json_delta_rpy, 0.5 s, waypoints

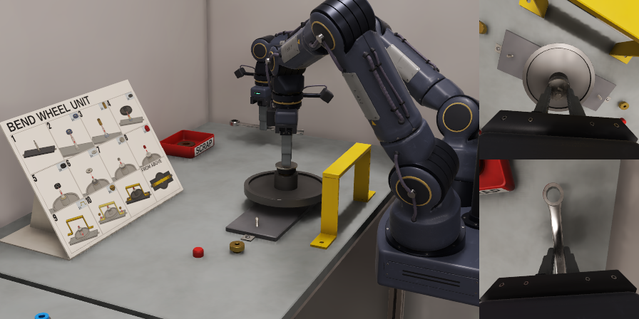R 643 -328 918, 1 0 -100, 1 -100 0, 19. L 399 83 982, 0 0 -100, -35 93 0, 31. Base. Camera -227 1544 1527, 43 -84 -33, -89 -45 -1

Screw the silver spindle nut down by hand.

{"right": {"position": {"x": -97.3, "y": 61.3, "z": 35.0}, "rotation": {"roll": 0.0, "pitch": 0.2, "yaw": -20.7}, "grip": 0.09}, "left": {"position": {"x": 1.2, "y": -0.1, "z": 0.0}, "rotation": {"roll": 0.2, "pitch": -0.4, "yaw": 61.9}}, "base": {"forward": -0.1, "left": 0.1, "turn_left": 0.0}}
